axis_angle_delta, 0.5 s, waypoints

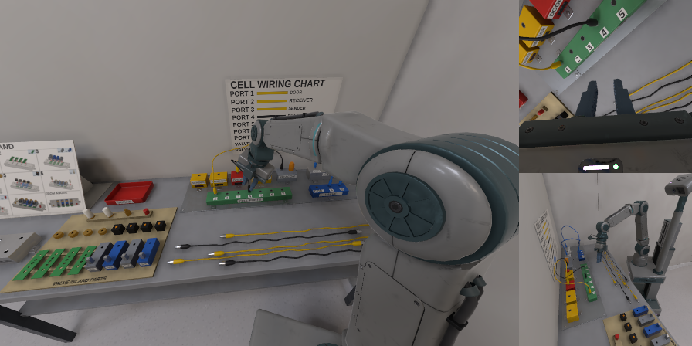R 450 324 172, 11 30 -95, -27 -91 -32, 23. Base. Head 14 37. Camera 8 172 579, 77 20 -61, 25 -97 0

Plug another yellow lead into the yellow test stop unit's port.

position: -5.2 -0.4 -3.9; rotation: 0.36 0.73 -0.58 33.8
base: 0.0 0.0 0.0
head: 0.0 0.1
